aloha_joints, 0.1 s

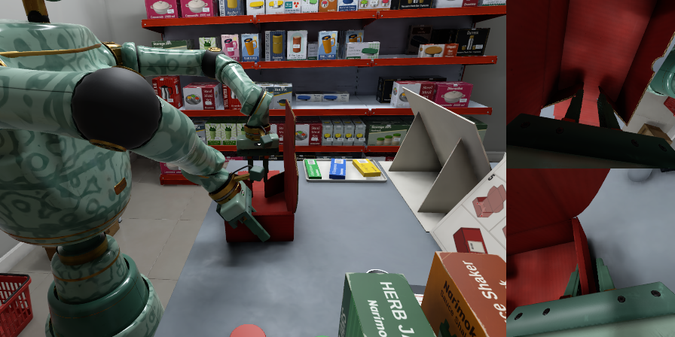R joints 99 22 -127 108 -161 70 -91, 513 -98 881, 58 3 -82, 5 -100 0, 22. L joints 93 24 -104 89 114 -88 4, 497 101 920, 0 -2 -100, -100 -6 0, 27. Torso joints 348. Base. Camera 532 -675 1301, -6 91 -41, 100 5 -3
[1.630, 0.426, -1.815, 1.555, 1.982, -1.529, 0.076, 0.24, 1.720, 0.378, -2.220, 1.878, -2.817, 1.225, -1.580, 0.20, 0.348, 0.000, 0.000, 0.000]

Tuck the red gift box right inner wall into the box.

[1.623, 0.420, -1.819, 1.541, 1.981, -1.532, 0.070, 0.25, 1.719, 0.340, -2.259, 1.843, -2.810, 1.265, -1.609, 0.19, 0.347, 0.000, 0.000, 0.000]
